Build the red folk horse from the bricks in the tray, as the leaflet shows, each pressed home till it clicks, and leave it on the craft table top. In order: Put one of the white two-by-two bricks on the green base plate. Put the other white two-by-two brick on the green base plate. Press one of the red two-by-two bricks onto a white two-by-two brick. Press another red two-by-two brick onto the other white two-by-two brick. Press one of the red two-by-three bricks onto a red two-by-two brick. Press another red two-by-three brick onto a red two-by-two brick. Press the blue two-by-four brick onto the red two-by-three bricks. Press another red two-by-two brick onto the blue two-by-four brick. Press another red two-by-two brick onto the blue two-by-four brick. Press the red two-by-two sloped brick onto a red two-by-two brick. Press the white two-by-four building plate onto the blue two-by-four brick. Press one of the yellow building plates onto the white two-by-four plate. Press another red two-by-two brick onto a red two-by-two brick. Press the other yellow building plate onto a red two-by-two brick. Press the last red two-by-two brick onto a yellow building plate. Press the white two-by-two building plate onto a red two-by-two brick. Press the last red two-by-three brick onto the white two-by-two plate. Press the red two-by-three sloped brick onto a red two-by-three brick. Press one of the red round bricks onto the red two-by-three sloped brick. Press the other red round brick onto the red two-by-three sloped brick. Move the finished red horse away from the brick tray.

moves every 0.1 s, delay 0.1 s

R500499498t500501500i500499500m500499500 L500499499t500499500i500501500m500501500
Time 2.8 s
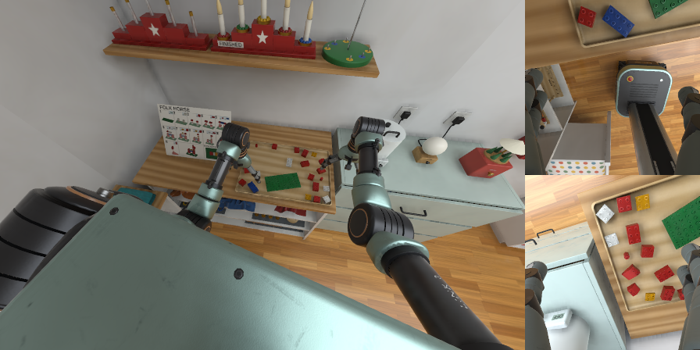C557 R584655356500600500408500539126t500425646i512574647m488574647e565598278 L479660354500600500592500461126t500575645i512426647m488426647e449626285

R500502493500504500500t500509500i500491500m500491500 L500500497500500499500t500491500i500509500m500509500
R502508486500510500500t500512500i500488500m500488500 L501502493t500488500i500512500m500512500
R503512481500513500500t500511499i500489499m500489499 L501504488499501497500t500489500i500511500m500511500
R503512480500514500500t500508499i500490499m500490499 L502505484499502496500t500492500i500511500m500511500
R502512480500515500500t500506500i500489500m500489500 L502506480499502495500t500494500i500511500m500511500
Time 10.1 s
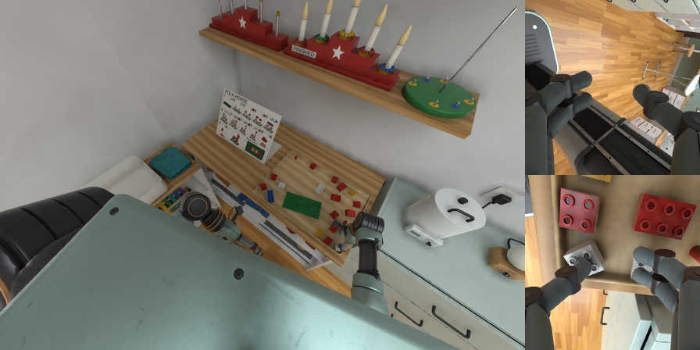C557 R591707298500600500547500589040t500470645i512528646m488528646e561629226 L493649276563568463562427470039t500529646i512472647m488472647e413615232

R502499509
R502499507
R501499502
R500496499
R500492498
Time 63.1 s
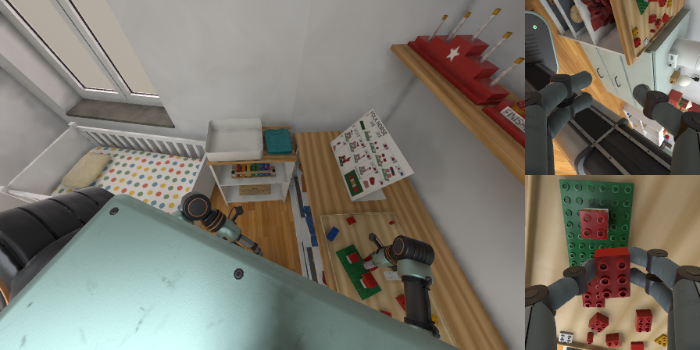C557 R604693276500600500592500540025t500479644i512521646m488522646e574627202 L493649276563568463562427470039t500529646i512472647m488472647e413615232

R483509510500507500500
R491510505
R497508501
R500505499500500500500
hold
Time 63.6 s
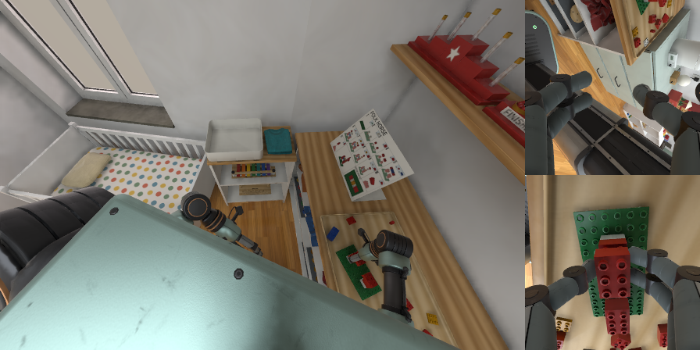C557 R599697279500600500594500534025t500479644i512521646m488522646e568629206 L493649276563568463562427470039t500529646i512472647m488472647e413615232

hold
hold
R500501499501500499500
R500503499
R500503499501500499500
R500503499
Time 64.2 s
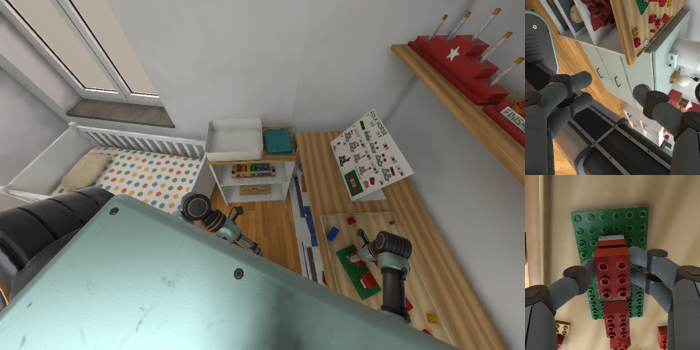C557 R599698279502600501594498533025t500479644i512521646m488522646e568629206 L493649276563568463562427470039t500529646i512472647m488472647e413615232

R499503499
R499503499
hold
hold
R500502500
R500505500
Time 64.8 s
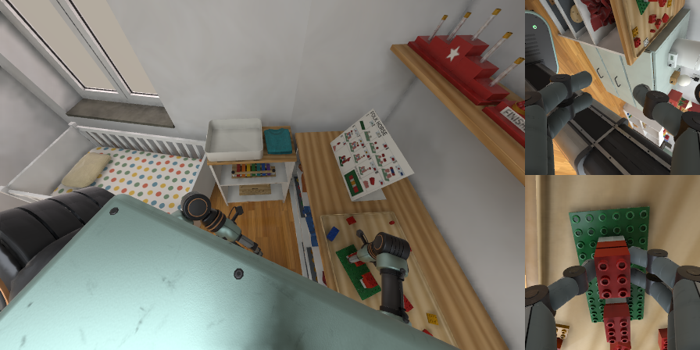C557 R599700278502600501594498533025t500479644i512521646m488521646e567629206 L493649276563568463562427470039t500529646i512472647m488472647e413615232

R500506500
R500507499
R500508499
R500509499
hold
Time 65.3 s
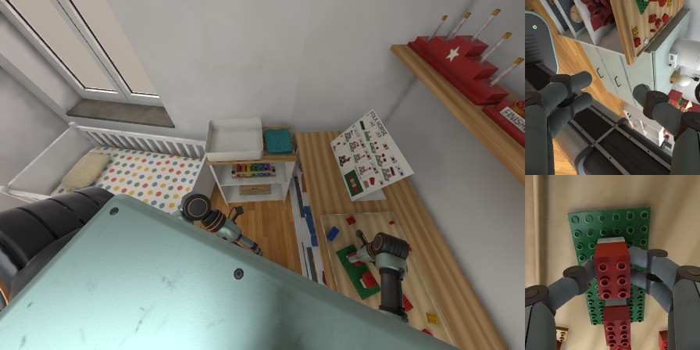C557 R600701279502600501594497534025t500479644i512521646m488521645e568629207 L493649276563568463561427470039t500529646i512472647m488472647e414615232

hold
hold
R500504499t500513496i500490497m500490498
R500501499t500501500i500499500m500500501
R500501500t500498500i500501500m500501500
R500501500t500497500i500502500m500502500
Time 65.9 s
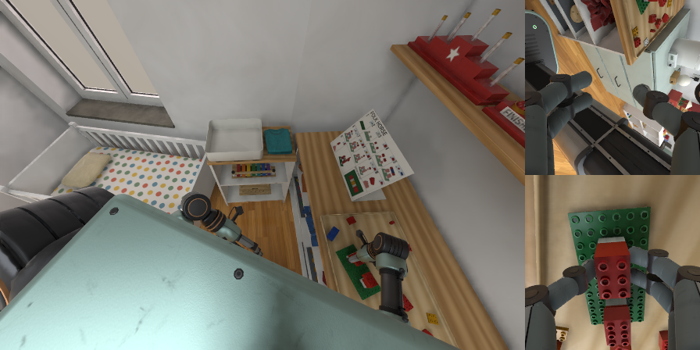C557 R599700279502600501594498534028t500478645i512522646m488523646e567629206 L493649276563568463562427470039t500529646i512472647m488472647e413615232

Rt500497500i500503500m500503500
R500497499i500503500m500503500
R500486499t500498500i500504500
R499475500500501500500t500497500m500502500
R497472504500505500500m500502500
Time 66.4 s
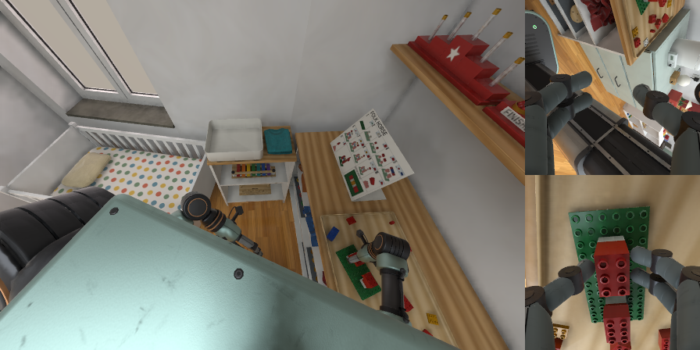C557 R599697278502600501594498533036t500474645i512526646m488526646e568629205 L493649276563568463562427470039t500529646i512472647m488472647e413615232

R495476508500510500500
R492483514500516500500t500498500i500501500
R489490519499522501500t500499500
R485498524499528501500t500499501
R483506528500533500500
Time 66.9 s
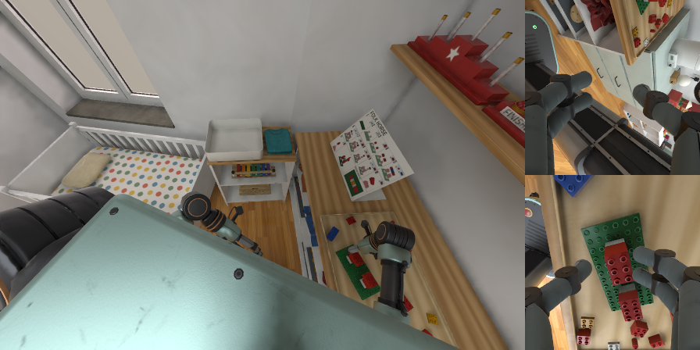C557 R595688286501600500600499504040t500471645i512528646m488528646e563630214 L493649276563568463562427470039t500529646i512472647m488472647e413615232

R482513530500535500500m500501500
R483517529500535500500
R485519525501531500500
R488520520501525500500
R491518514501519500500
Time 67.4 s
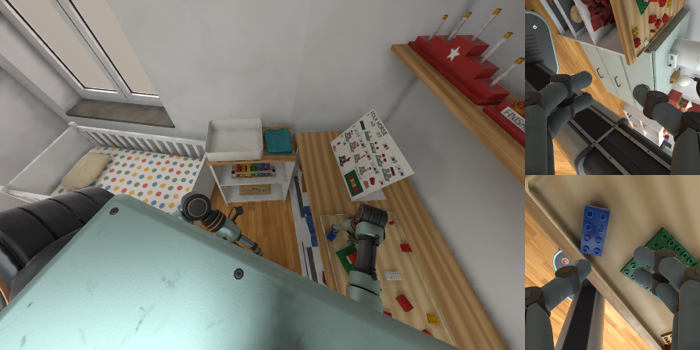C557 R586696301501600499584499446041t500470646i512528646m488528646e556629229 L493649276563568463562427470039t500529646i512472647m488472647e413615231

R494514510501513500500
R496510505501507500500
R499507501
R500503499500500500500
hold
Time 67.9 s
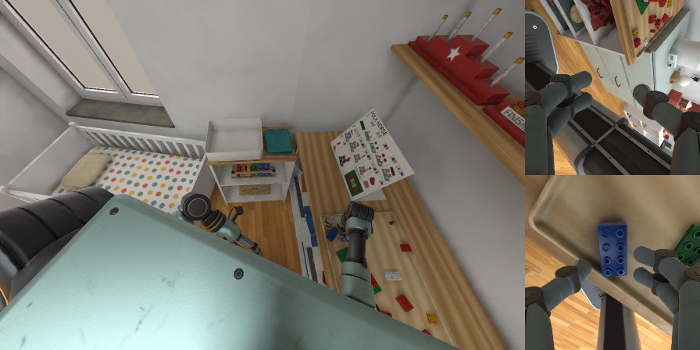C557 R584703305501600500574499433041t500470646i512528646m488529646e555628232 L493649276563568463562427470039t500529646i512472647m488472647e413615232

hold
hold
hold
R500500498
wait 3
R501504499
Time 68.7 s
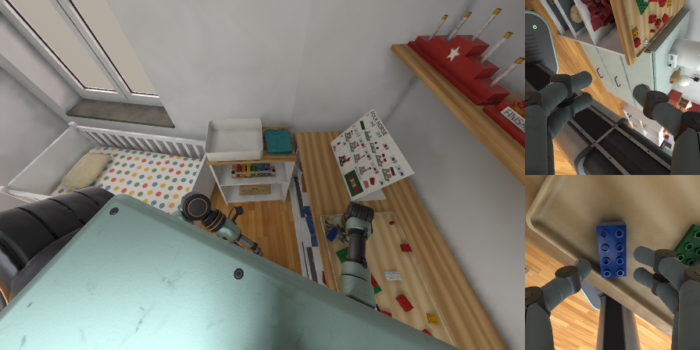C557 R584703305501600500574499433041t500470646i512528646m488529646e555628232 L493649276563568463562427470039t500529646i512472647m488472647e413615232

R501509500
R501513501
R500514500
R500512499
R500509499
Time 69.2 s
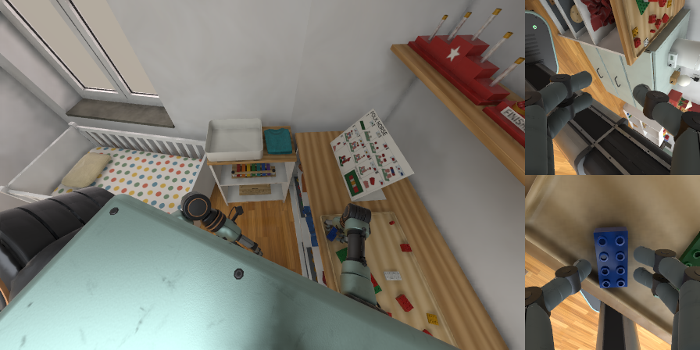C557 R584709305500600499574499433041t500470646i512528646m488529646e557628234 L493649276563568463562427470039t500529646i512472647m488472647e413615232

R500505499
hold
hold
Rt500504500i500496500m500497500
Rt500511500i500490500m500489500
Rt500507498i500495499m500496499
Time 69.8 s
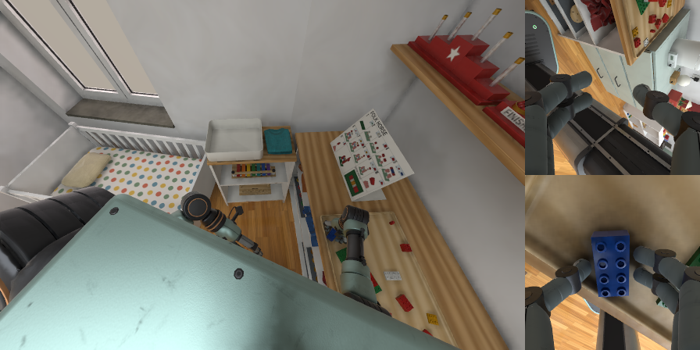C557 R584711305501600500574499433037t500472646i512526646m488527646e557628234 L493649276563568463562427470039t500529646i512472647m488472647e413615232

Rt500502500i500498500m500499500
Rt500506498i500496499m500496499
Rt500516495i500488497m500488497
Rt500525489i500480493m500481494
Rt500526488i500479492m500480493
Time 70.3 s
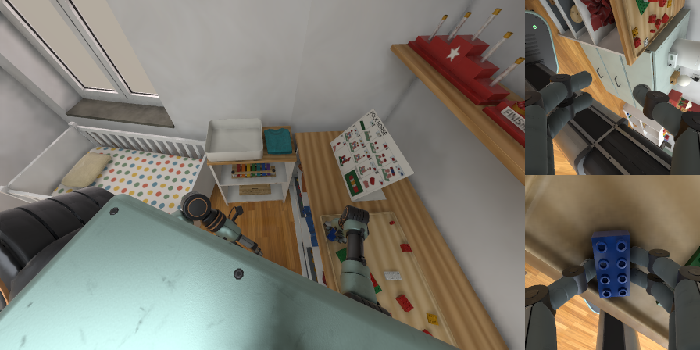C557 R584711305501600500574499433027t500479645i512522646m488522646e557628234 L493649276563568463562427470039t500529646i512472647m488472647e413615232

Rt500525489
hold
hold
R503482493500495501500
R507466486500490501500
R511462478501483500500
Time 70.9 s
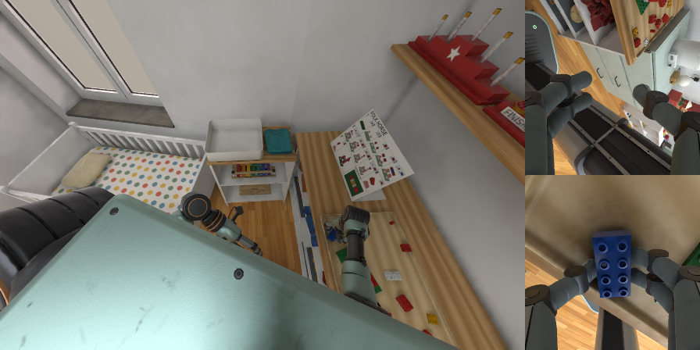C557 R585706303500600500577500436025t500479645i512522646m488522646e557629230 L493649276563568463562427470039t500529646i512472647m488472647e413615231

R514466471500477500500
R517473464500472500500
R521478458500467500500
R522483456499464500500
R522486457499465500500
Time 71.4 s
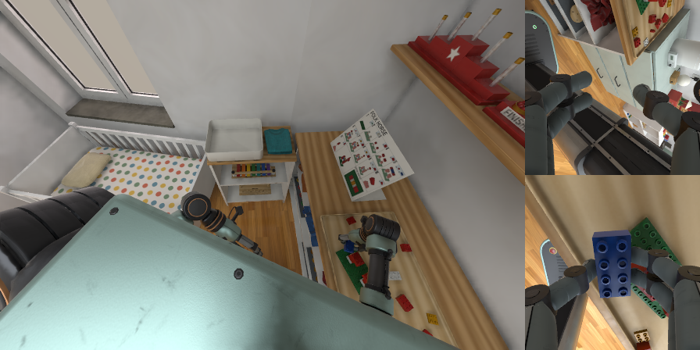C557 R594691285500600500598500482025t500479645i512522646m488522646e565629209 L493649276563568463562427470039t500529646i512472647m488472647e413615232

R519494462500469501500
R515501469500474501500
R511504477500481500500
R508505484500487500500
R503507492499494500500
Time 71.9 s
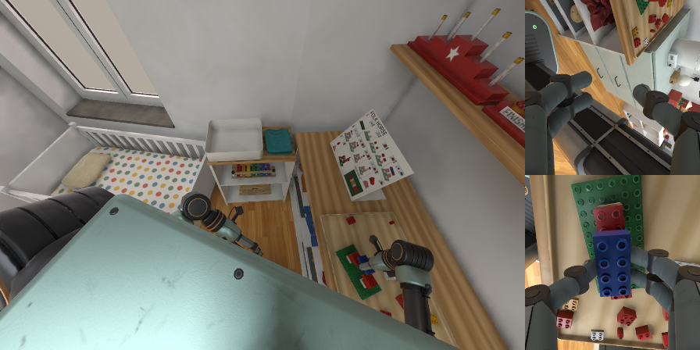C557 R603690268499600500595500531025t500479645i512522646m488522646e577624193 L493649276563568463562427470039t500529646i512472647m488472647e413615232

R500508498
R499505500500500500500
hold
hold
R500501499502500499500
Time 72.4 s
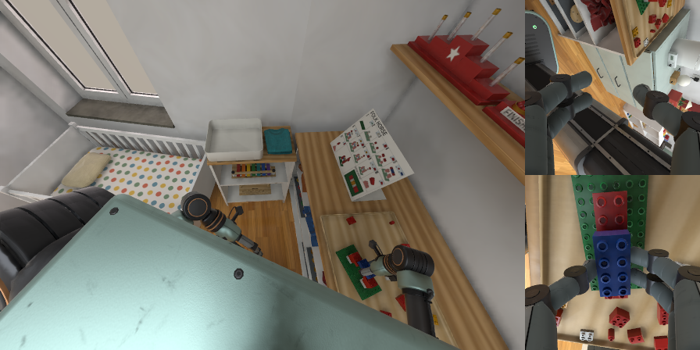C557 R603693267499600500594501534025t500479645i512522646m488522646e577624193 L493649276563568463562427470039t500529646i512472647m488472647e413615232

R500502500503500498500
R499502499502500498500
R499502500
R499502500
R500502500
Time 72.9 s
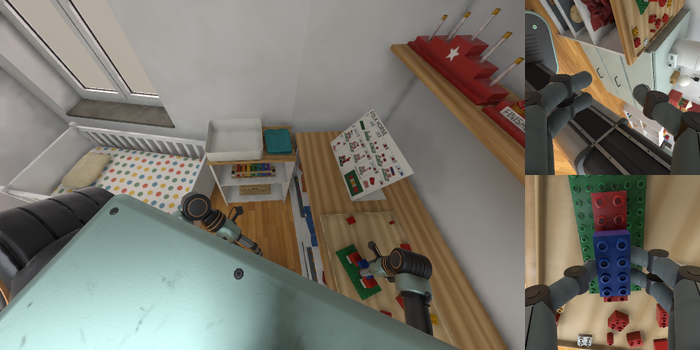C557 R603694267502600502594498534025t500479645i512522646m488522646e575624192 L493649276563568463562427470039t500529646i512472647m488472647e413615232

hold
hold
R500503500
R500505500
R500506500
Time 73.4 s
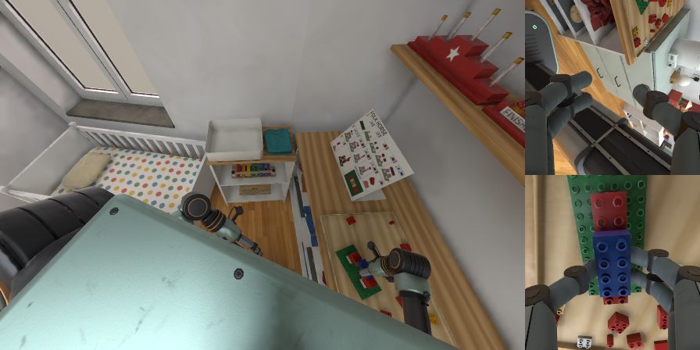C557 R603695267502600503594497534025t500479644i512522646m488522646e575624192 L493649276563568463562427470039t500529646i512472647m488472647e413615232

R500508500
R500508500
R500509500
hold
hold
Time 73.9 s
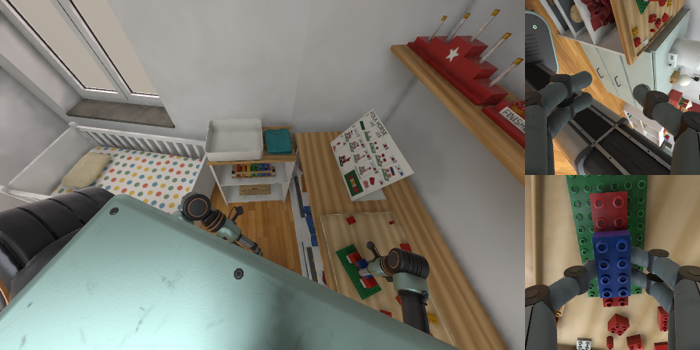C557 R604696268502600503594497534025t500480644i512522646m488522645e576625193 L493649277563568463561427470039t500529646i512472647m488472647e414615233

hold
R500504499t500513495i500490497m500490497
R500501499t500501500i500500501m500499500
R500500500t500498500i500501500m500501500
Rt500498500i500502500m500502500
Rt500497500i500503500m500503500
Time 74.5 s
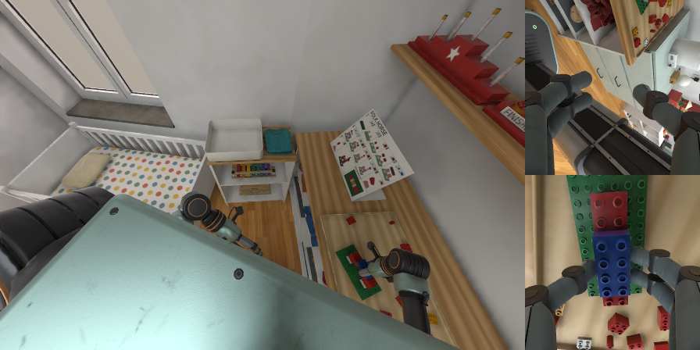C557 R603695267502600502594498534030t500477645i512524646m488524646e575624192 L493649276563568463562427470039t500529646i512472647m488472647e413615232

R500500498t500491500i500508500m500508500
R503495491500503500500t500485500i500512500m500512500
R507492482500508500500t500488500
R511496471500513501500t500494501m500506501
R514503462499516501500t500498501
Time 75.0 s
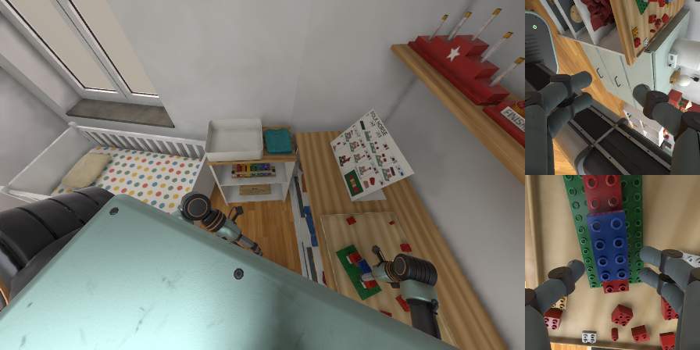C557 R606694259501600502597498523056t500463645i512535646m488536646e581620184 L493649276563568463562427470039t500529646i512472647m488472647e413615232

R518510452499520501500
R521516445499524501500
R520516449499523501500i500501501
R516513458500519501500
R512509469500514500500
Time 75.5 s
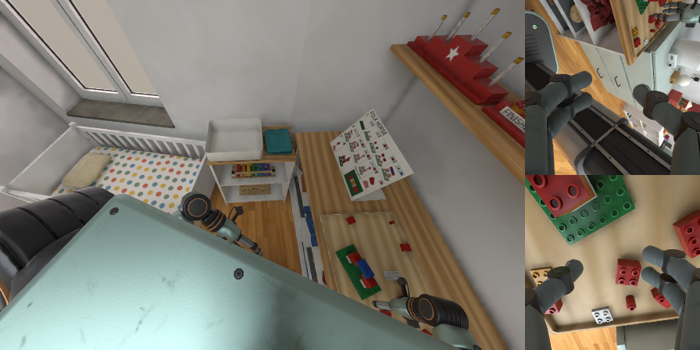C557 R616701234500600500599500484058t500462646i512537647m488537647e595602169 L493649276563568463562427470039t500529646i512472647m488472647e413615232

R508506479500510500500
R504503489
hold
R499500500
R499500500
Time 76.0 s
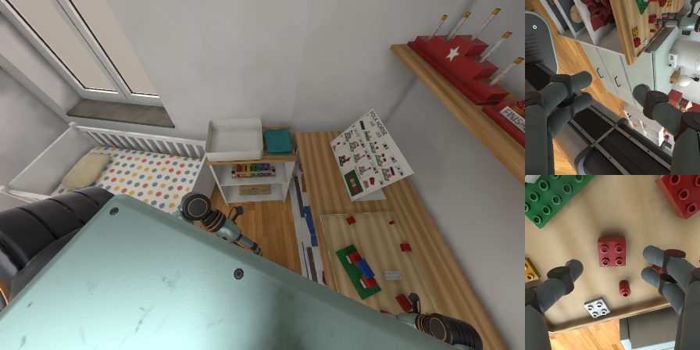C557 R618703228500600501597500476058t500462646i512537647m488537647e597599166 L493649276563568463562427470039t500529646i512472647m488472647e413615232

hold
hold
R499499501
hold
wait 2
R499509501t500509500i500491500m500491500
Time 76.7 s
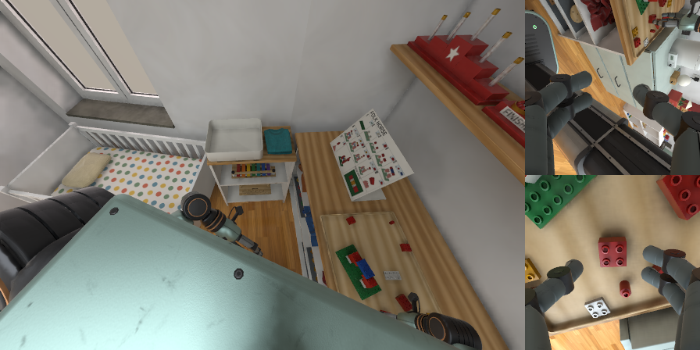C557 R618703228500600500597500476058t500462646i512537647m488537647e597599167 L493649276563568463562427470039t500529646i512472647m488472647e413615232

R499518501500501500500t500512500i500488500m500488500
R499519501t500512500i500488500m500488500
R500515501t500512500i500487500m500487500
R499509500t500507498i500494499m500494499
Rt500503500i500497500m500497500
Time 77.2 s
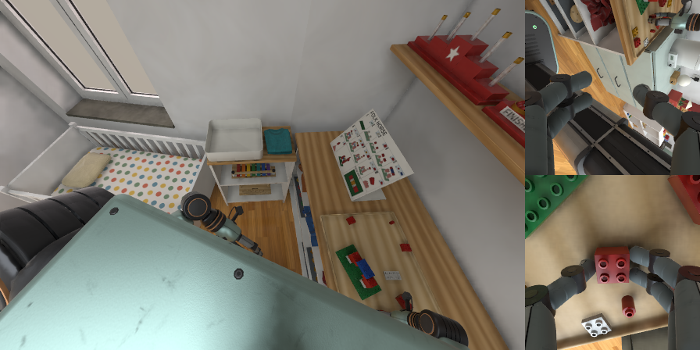C557 R618711229500600500597500475028t500477646i512523647m488522647e591606170 L493649276563568463562427470039t500529646i512472647m488472647e413615232

Rt500509497i500493498m500493498
Rt500517494i500486496m500486496
Rt500525489i500480492m500480492
Rt500523490i500481493m500481493
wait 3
R498484506499496500500
R495468512499491500500
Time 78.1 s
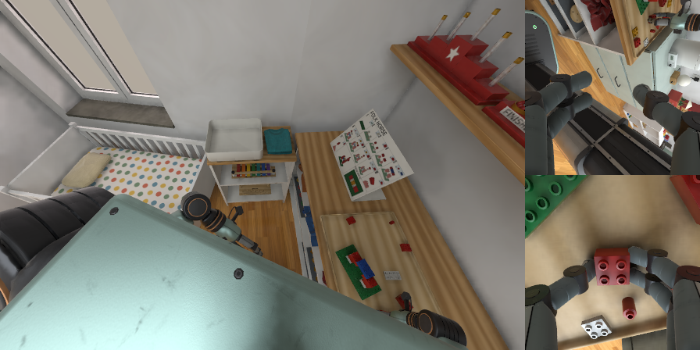C557 R618709229500600500597500477026t500479645i512521646m488521646e592605170 L493649276563568463562427470039t500529646i512472647m488472647e413615232

R492464520500487500500
R489467527500483500500
R487471534500479500500
R485475538500475500500
R486483535500477500500
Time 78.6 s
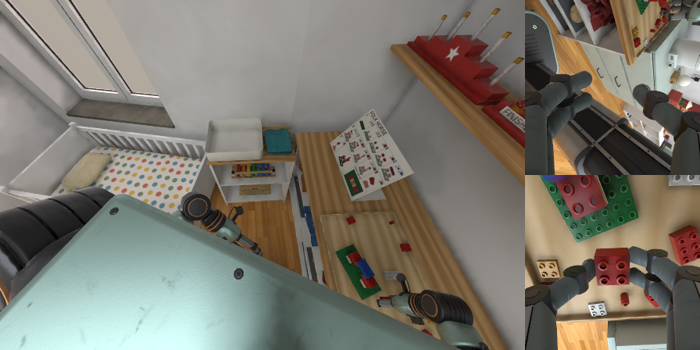C557 R612692245500600500599500512026t500479645i512521646m488521646e594606173 L493649276563568463562427470039t500529646i512472647m488472647e413615232

R488490530500480500500
R490496522500486500500
R493501515500490500500
R497505508
R499507502
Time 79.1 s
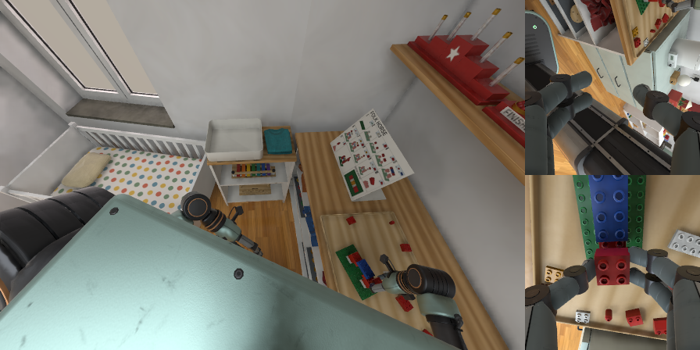C557 R608691256500600500593500536026t500479645i512521646m488521646e586616181 L493649276563568463562427470039t500529646i512472647m488472647e413615232

R500505499500500500500
hold
R499500500
hold
hold
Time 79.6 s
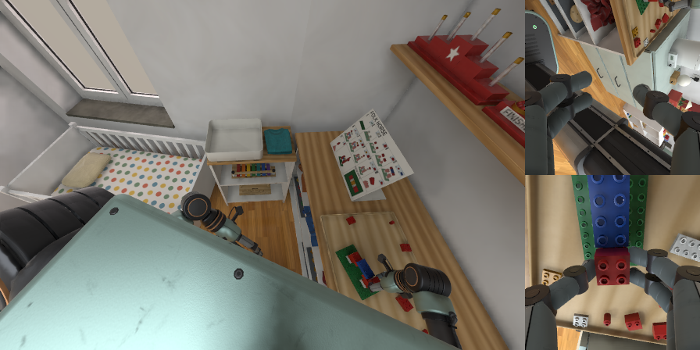C557 R608692256500600500593500536026t500479645i512521646m488521646e585617182 L493649276563568463562427470039t500529646i512472647m488472647e413615232

R499501501
R499503502501500501500
R499503502
R500503501
R499503500
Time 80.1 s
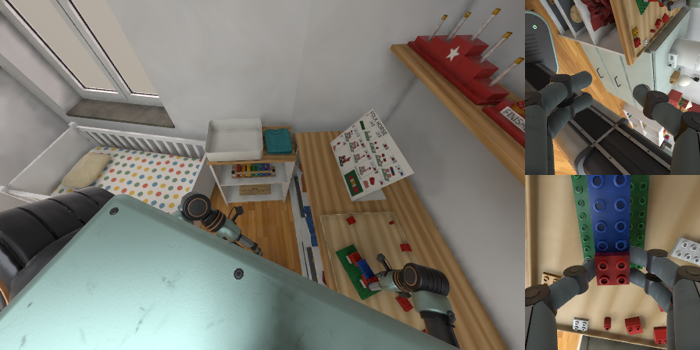C557 R607694256499600500593501536026t500479645i512521646m488521646e584618182 L493649276563568463562427470039t500529646i512472647m488472647e413615232

R499503500
hold
hold
hold
R500502500
R500504500
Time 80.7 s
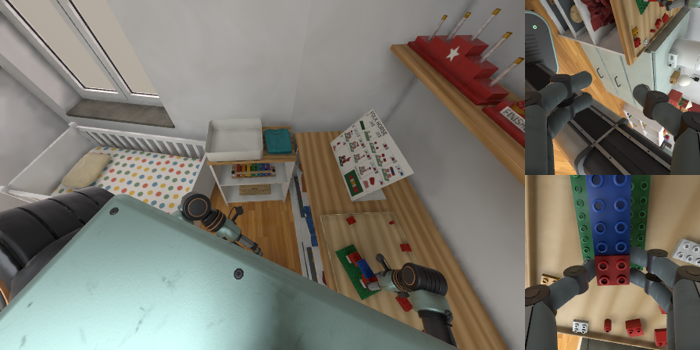C557 R607695257499600500593500536025t500479645i512521646m488521646e584618183 L493649276563568463562427470039t500529646i512472647m488472647e413615232

R500506500
R500508500
R500508500
R500509500
Rt500524489i500481493m500481493
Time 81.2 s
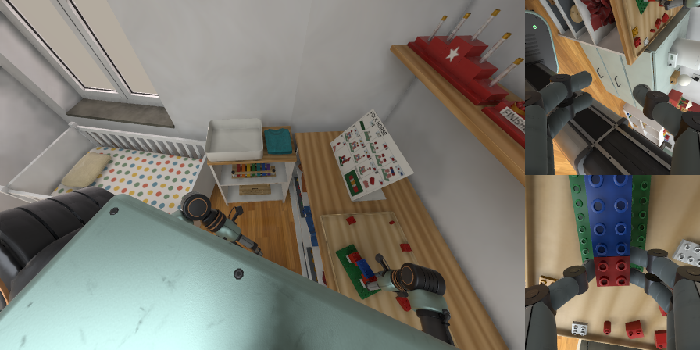C557 R608696257500600501593500536025t500479645i512521646m488521646e584619184 L493649276563568463561427470039t500529646i512472647m488472647e414615232

hold
Rt500526489i500480493m500480493
hold
Rt500520492i500484495m500485495
R500504499t500507498i500494499m500495499
R500501499t500499500i500501500m500501500
R500501500t500498500i500502500m500502500
Rt500497500i500503500m500503500
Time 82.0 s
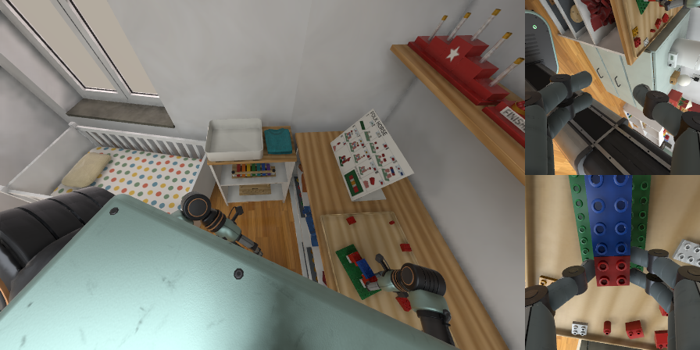C557 R607696256500600501593500536029t500477645i512523646m488522646e583618183 L493649276563568463562427470039t500529646i512472647m488472647e413615232

Rt500496500i500504500m500504500
R500496501t500492500i500507500m500507500
R500481508t500494500
R500467518t500496500
R501467529499501500500t500499501
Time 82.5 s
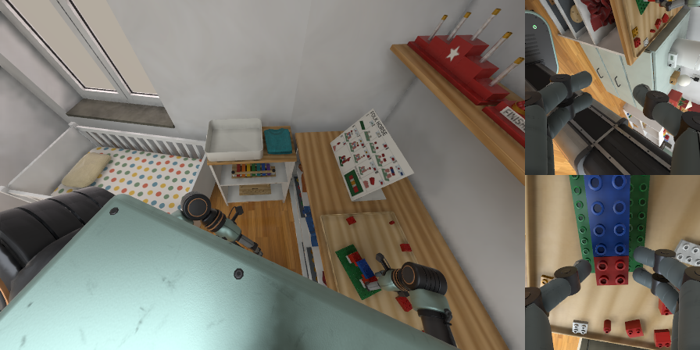C557 R607691259499600501593500536043t500469645i512530646m488529646e585618185 L493649276563568463562427470039t500529646i512472647m488472647e413615232

R501478538
R502491548500501500500m500501501
R502502557500501499500
R501511559500501499500
R501517559500501500500
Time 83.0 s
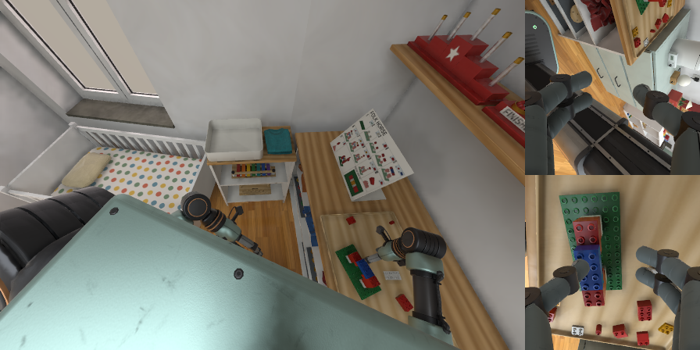C557 R609685284500600500594500534045t500468646i512531646m488531647e578627214 L493649276563568463562427470039t500529646i512472647m488472647e413615232

R502521557500501500500
R502522555500501499500
R502522548501501499500
R501521538501501499500
R501519528
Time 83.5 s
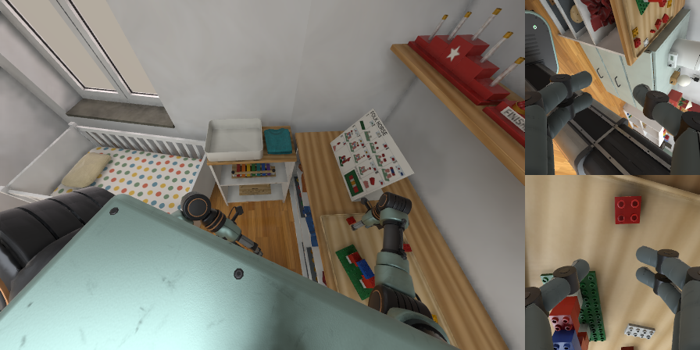C557 R610696313500600499595501533045t500468646i512531646m488531647e576622245 L493649276563568463562427470039t500529646i512472647m488472647e413615231

R501515519
R500510509501501500500
R500506502
hold
hold
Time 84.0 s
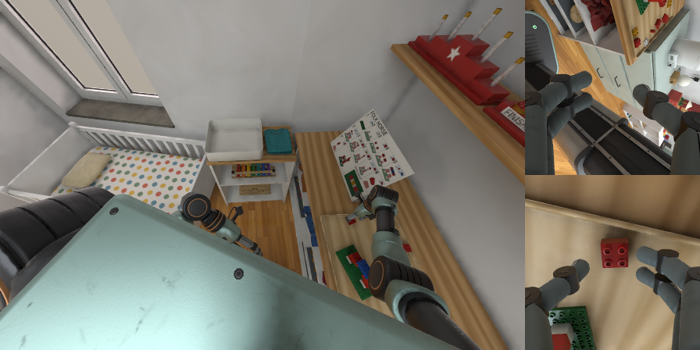C557 R610703321500600500595500532045t500468646i512531646m488531647e578618253 L493649276563568463562427470039t500529646i512472647m488472647e413615231

hold
hold
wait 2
R500499498
hold
hold
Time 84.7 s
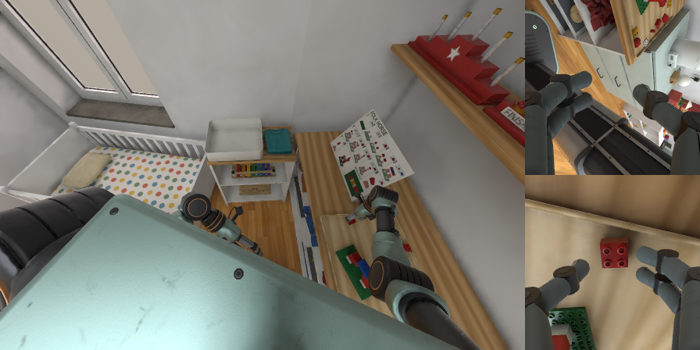C557 R610703320500600500595500532045t500468646i512531646m488531647e578618253 L493649276563568463562427470039t500529646i512472647m488472647e413615231

hold
R501504499
R502509499
R501513500500501500500
R500515500
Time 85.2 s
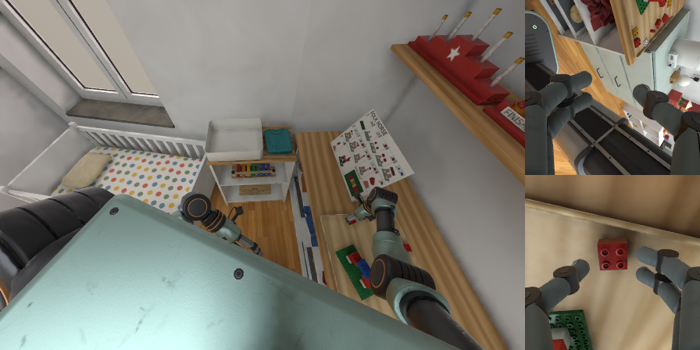C557 R611707320500600500595500531045t500468646i512531646m488531647e579616255 L493649276563568463562427470039t500529646i512472647m488472647e413615231

R499512500
R499509499
R500504499
hold
R500499499
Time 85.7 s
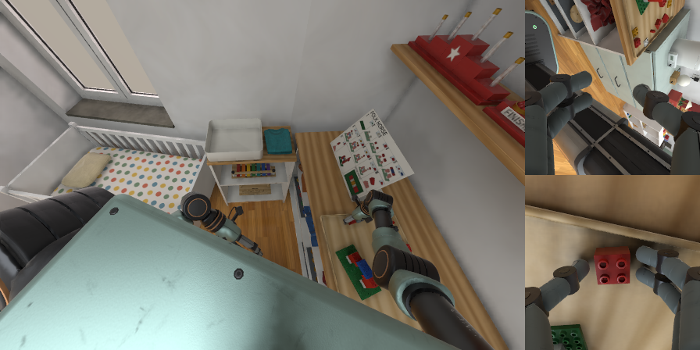C557 R611711321500600500595500531045t500468646i512531646m488531647e580614258 L493649276563568463562427470039t500529646i512472647m488472647e413615231

hold
Rt500504500i500496501m500495500
Rt500512500i500489501m500487500
Rt500512500i500488500
Rt500504499i500497499m500496499
Rt500511496i500491497m500491497
Rt500521491i500485494m500484494
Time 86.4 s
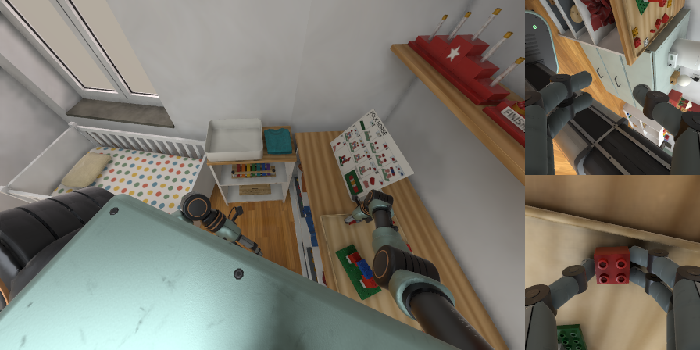C557 R611711321500600500595500531029t500477646i512523647m488522647e580614258 L493649276563568463562427470039t500529646i512472647m488472647e413615231

Rt500525489i500481493m500481493
Ri500481493m500480492
Rt500525489i500480493m500479492
hold
hold
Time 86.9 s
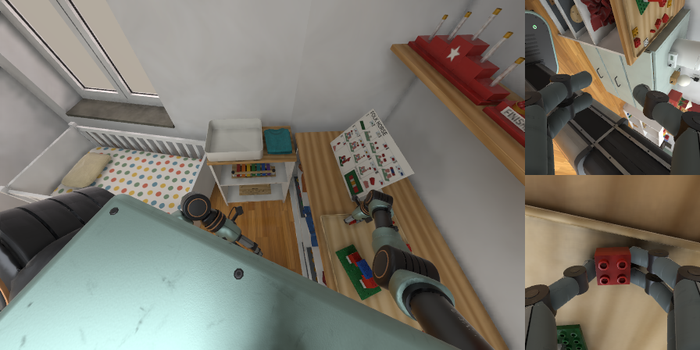C557 R611711321500600500595500531025t500479645i512522646m488521646e580614258 L493649276563568463562427470039t500529646i512472647m488472647e413615231

R498489494
R497479488500499500500
R495476480
R492476474500499500500
R489477465500499500500
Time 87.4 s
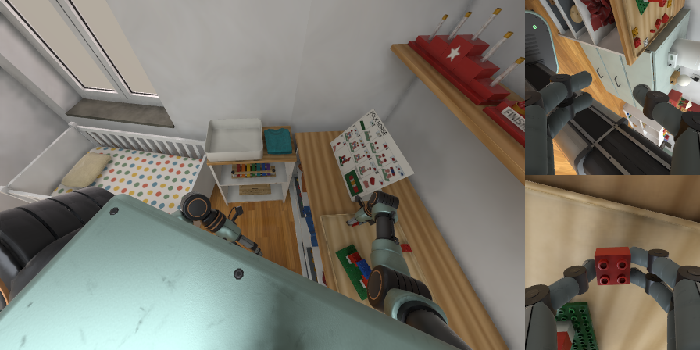C557 R608702313500600500595500532025t500479645i512522646m488521646e575623244 L493649276563568463562427470039t500529646i512472647m488472647e413615231

R487480457500498500500
R486482452
R486482451500498500500
R487485455
R489490461499499501500
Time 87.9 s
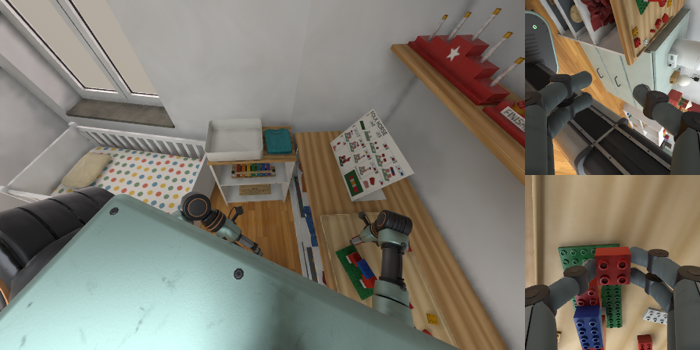C557 R602692290501600501594499535025t500479645i512522646m488521646e570629216 L493649276563568463562427470039t500529646i512472647m488472647e413615232

R491495469499499501500
R494499479
R496502486500499500500
R498504494
R499504499
